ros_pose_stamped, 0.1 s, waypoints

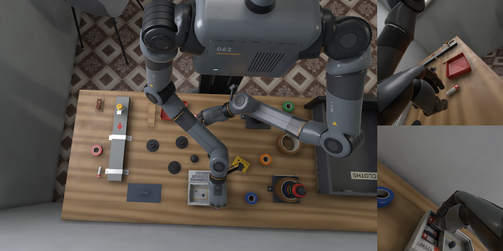R 519 -9 49, 25 0 -97, 97 2 25, 0, tips 17 44 123, 24 53 124, 6 50 123, -13 40 66. L 169 -77 64, 6 -18 -98, -29 94 -18, 24, tips 17 -26 123, 25 -67 125, 6 -67 124, -13 -40 67. Base. Camera 449 -138 1129, -22 -1 -97, -5 100 0
right_pose: {position: {x: 0.5192, y: -0.0088, z: 0.0489}, orientation: {x: 0.695, y: 0.708, z: 0.088, w: 0.089}}
right_gripper: {position: 0.0000}
right_thumb: {thumb_x: 0.0167, thumb_y: 0.0438, thumb_z: 0.1228}
right_index: {index_x: 0.0240, index_y: 0.0531, index_z: 0.1243}
right_middle: {middle_x: 0.0056, middle_y: 0.0504, middle_z: 0.1232}
right_ring: {ring_x: -0.0131, ring_y: 0.0401, ring_z: 0.0657}
left_pose: {position: {x: 0.1694, y: -0.0766, z: 0.0636}, orientation: {x: -0.147, y: 0.985, z: -0.091, w: 0.015}}
left_gripper: {position: 0.0243}
left_thumb: {thumb_x: 0.0171, thumb_y: -0.0262, thumb_z: 0.1231}
left_index: {index_x: 0.0253, index_y: -0.0671, index_z: 0.1246}
left_middle: {middle_x: 0.0056, middle_y: -0.0670, middle_z: 0.1243}
left_ring: {ring_x: -0.0131, ring_y: -0.0402, ring_z: 0.0667}
base: {forward: 0.0000, left: 0.0000, turn_left: 0.000}

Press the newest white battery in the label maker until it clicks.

right_pose: {position: {x: 0.5185, y: -0.0082, z: 0.0423}, orientation: {x: 0.695, y: 0.708, z: 0.088, w: 0.088}}
right_gripper: {position: 0.0006}
right_thumb: {thumb_x: 0.0185, thumb_y: 0.0567, thumb_z: 0.1175}
right_index: {index_x: 0.0230, index_y: 0.0447, index_z: 0.1216}
right_middle: {middle_x: 0.0056, middle_y: 0.0446, middle_z: 0.1213}
right_ring: {ring_x: -0.0131, ring_y: 0.0401, ring_z: 0.0614}
left_pose: {position: {x: 0.1694, y: -0.0766, z: 0.0636}, orientation: {x: -0.154, y: 0.983, z: -0.094, w: 0.016}}
left_gripper: {position: 0.0250}
left_thumb: {thumb_x: 0.0172, thumb_y: -0.0263, thumb_z: 0.1231}
left_index: {index_x: 0.0254, index_y: -0.0668, index_z: 0.1247}
left_ring: {ring_x: -0.0133, ring_y: -0.0400, ring_z: 0.0666}
base: {forward: 0.0005, left: 0.0000, turn_left: 0.000}
